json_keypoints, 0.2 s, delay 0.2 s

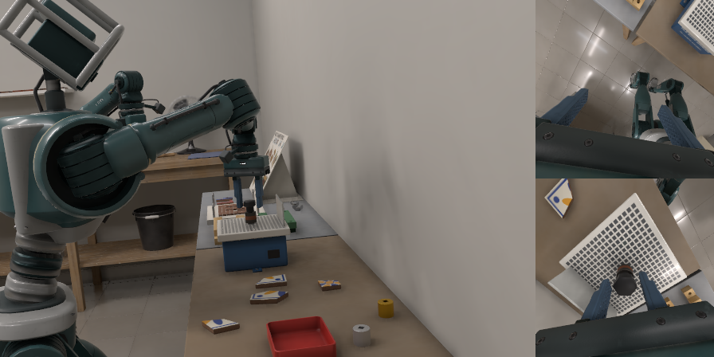R 477 83 156, 0 0 -100, -70 72 0, 44. L 252 309 285, 0 0 -100, 0 -100 0, 110. Base. Camera -93 -1206 422, 43 89 -14, 89 -45 -8
{"right": {"points": [477.2, 82.8, 275.9, 499.4, 59.9, 155.8, 454.6, 105.8, 155.9]}, "left": {"points": [252.3, 308.9, 404.9, 251.9, 243.6, 285.1, 251.7, 373.6, 284.8]}, "base": [0.0, 0.0, 0.000]}

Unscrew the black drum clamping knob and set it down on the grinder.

{"right": {"points": [477.4, 82.6, 276.4, 470.4, 51.4, 156.4, 484.2, 114.1, 156.5]}, "left": {"points": [252.3, 309.0, 404.8, 251.9, 243.7, 285.0, 251.7, 373.7, 284.7]}}
